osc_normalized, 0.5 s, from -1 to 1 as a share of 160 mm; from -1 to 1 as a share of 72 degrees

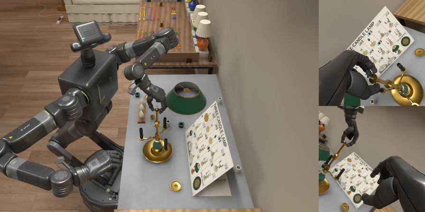R 323 -374 340, 36 54 -76, 42 64 65, 28, tips 15 17 124, 15 76 126, 7 44 74, -10 41 66, -21 39 59. L 373 -37 342, 0 1 -100, -99 -11 0, 23, tips 15 -27 124, 24 -66 125, 6 -66 125, -10 -40 66, -22 -39 60. Base. Camera 681 -864 1197, -24 69 -69, 94 33 0

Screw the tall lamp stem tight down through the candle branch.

[-0.001, 0.002, 0.001, 0.000, 0.000, 0.000, 0.43, 0.000, 0.000, 0.000, 0.000, 0.000, 0.000, 0.000, 0.000, 0.000, 0.000, 0.000, 0.000, 0.000, 0.000, 0.000, -0.003, 0.005, -0.002, -0.001, 0.005, -0.456, 0.97, 0.012, -0.105, -0.035, -0.009, 0.048, -0.014, 0.000, 0.050, -0.025, 0.000, 0.000, -0.013, 0.006, 0.001, -0.010, 0.000, 0.000, 0.000]
